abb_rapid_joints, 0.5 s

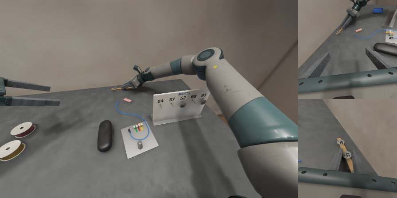R joints 104 13 -129 68 6 17 -77, 837 70 24, 40 75 -53, 88 -47 1, 31. L joints 43 75 -12 120 -77 72 -12, 553 353 181, 53 -58 -62, -77 -64 -6, 128. Torso joints 504. Camera 140 -12 441, 77 -13 -63, -16 -99 0
T_ROB_R: MoveAbsJ [103.9,13.4,-129.4,68.0,5.9,17.4,-77.0], vmax, fine, tool0;
T_ROB_R: g_MoveTo 31.3;
T_ROB_L: MoveAbsJ [43.3,74.8,-11.8,119.7,-76.5,72.2,-11.9], vmax, fine, tool0;
T_ROB_L: g_MoveTo 128.0;
Set_torso [504.2];

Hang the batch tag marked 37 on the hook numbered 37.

T_ROB_R: MoveAbsJ [109.9,14.5,-131.1,72.0,5.8,18.0,-73.2], vmax, fine, tool0;
T_ROB_R: g_MoveTo 26.4;
